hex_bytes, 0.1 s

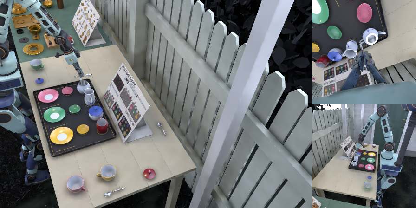R -371 1244 1484, 30 95 6, -22 1 97, 5. Base. Camera 1443, 6 70 71, 100 -9 0

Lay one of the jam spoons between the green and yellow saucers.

8BE7317F77F17F97C8FFF800800800
